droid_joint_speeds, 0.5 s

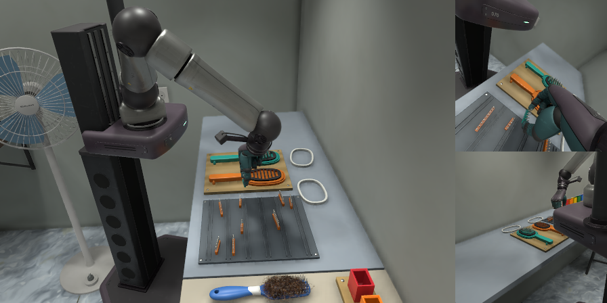R joints 54 53 46 101 -13 65 -117, 401 -74 85, -8 -9 -99, -41 91 -5, 14, tips 15 26 124, 15 67 125, 7 43 73, -10 40 64, -22 39 58. Torso joints 687. Base. Camera 604 -876 647, -26 83 -49, 96 27 -6

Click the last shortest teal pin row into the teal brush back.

[-0.57, 0.02, 0.00, -0.07, 0.12, -0.18, 0.59, 0.88, 0.000, 0.000, 0.000, 0.000, 0.000, 0.000, 0.000, 0.000, 0.000, 0.000, 0.000, 0.000, 0.000, 0.000, 0.000, 0.000, 0.000, 0.000, 0.000]
